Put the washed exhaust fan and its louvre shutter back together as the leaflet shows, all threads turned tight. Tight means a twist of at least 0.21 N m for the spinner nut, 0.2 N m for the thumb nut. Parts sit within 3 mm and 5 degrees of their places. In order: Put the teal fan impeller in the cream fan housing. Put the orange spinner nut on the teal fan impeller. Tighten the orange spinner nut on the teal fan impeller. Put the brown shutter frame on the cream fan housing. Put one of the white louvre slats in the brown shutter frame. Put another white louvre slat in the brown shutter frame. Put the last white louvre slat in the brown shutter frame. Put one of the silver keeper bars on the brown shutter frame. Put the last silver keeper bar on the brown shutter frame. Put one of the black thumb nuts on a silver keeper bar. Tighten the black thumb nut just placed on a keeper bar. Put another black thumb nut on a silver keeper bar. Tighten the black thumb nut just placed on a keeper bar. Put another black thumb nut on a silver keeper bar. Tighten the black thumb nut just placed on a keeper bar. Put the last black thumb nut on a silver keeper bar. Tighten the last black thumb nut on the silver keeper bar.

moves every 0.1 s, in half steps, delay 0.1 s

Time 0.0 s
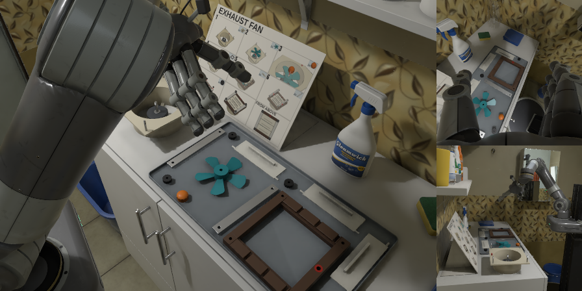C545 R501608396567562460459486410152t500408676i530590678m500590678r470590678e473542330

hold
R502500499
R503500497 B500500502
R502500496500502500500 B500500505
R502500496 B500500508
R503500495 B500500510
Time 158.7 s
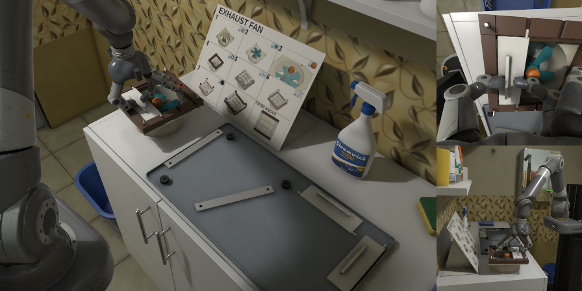C545 R437675474505600504580494560017t500477658i530621660m500518660r470621661e419545395

R517460486504514499500t500494503m500502500
R538466477510524497500t500501499r500504496
R550480470513532497500t500503498
R553486467513534500500t500505498
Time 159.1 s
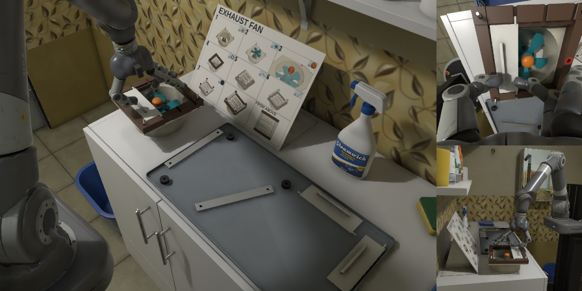C545 R444668470507599509588489545021t500475660i530622660m500519660r470621661e419539387

R552490468513534500500t500503498
R552492468513534500500t500502499i500504496
R552492466513534500500r500505496
R552492466511534501500
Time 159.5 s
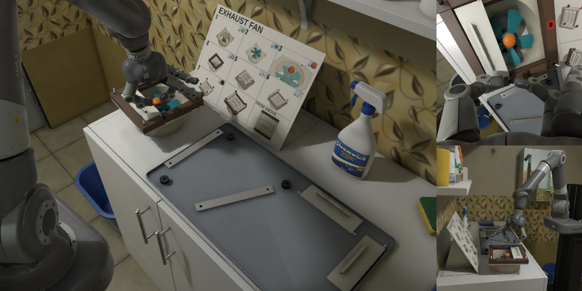C545 R454666464510598516596487523018t500478658i530622660m500519660r470621660e421536382

R555494466513534503500i500503497
R555496466513536503500r500501499
R553494467511536504500
R553496467510534502500
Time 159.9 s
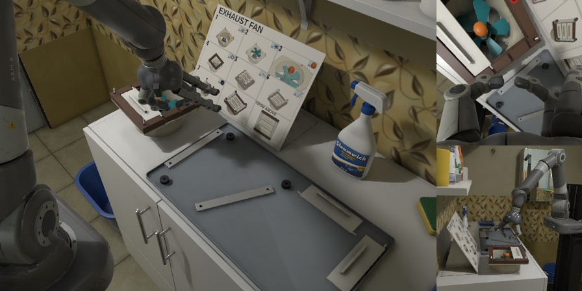C545 R468665455513597523599489491018t500478658i530621660m500519660r470625656e423532375

R553498467510534502500i500503497
R555498466509536505500
R555498466509534505500
R556498468509534505500i500503497
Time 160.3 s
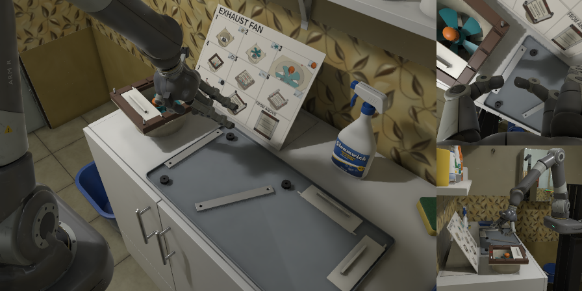C545 R480664448516595526593494465018t500478658i530620661m500519660r470625656e426531372

R555498466508536504500
R555500466507536505500
R555502466507534505500i500503497
R556502468507534505500
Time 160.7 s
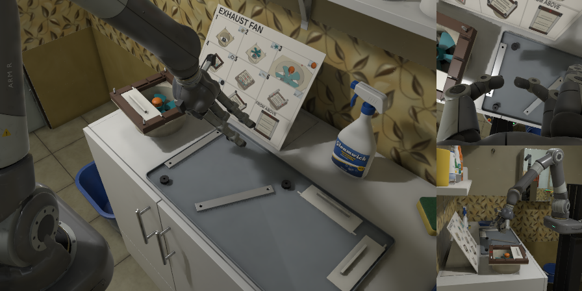C545 R492664441519594527581500441018t500478658i530619662m500519660r470625656e429531370

R556502468507536505500i500503497
R556502468507536505500i500503497
R556504468505536506500
R556504465505536506500
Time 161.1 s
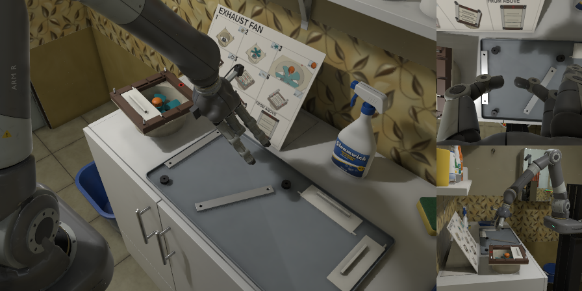C545 R505665433522594525561507421018t500478658i530616664m500519660r470625656e433532371

R555504466505536506500
R554504469505536506500i500506495
R556506468503534507500
R556508468503534507500
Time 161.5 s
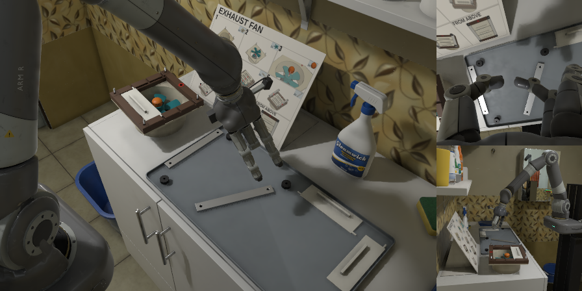C545 R517666426523595523537513408018t500478658i530617664m500519660r470625656e437534374

R556508468503536507500i500505496
R554508469503536510500i500505496
R556508468502534512500i500505496
R556510468500534510500i500504496
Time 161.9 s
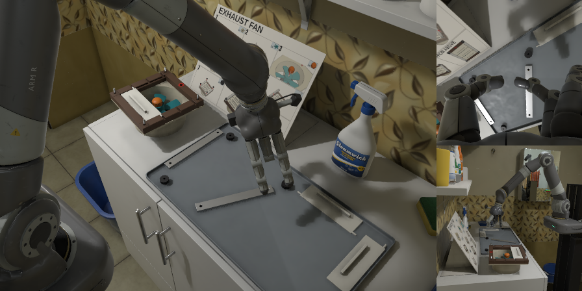C545 R529668419521596518509517402018t500478658i530622660m500519660r470625656e444539379

R556510468500534510500i500503497
R553510470500534510500
R554510469499534511500
R554512469497534513500
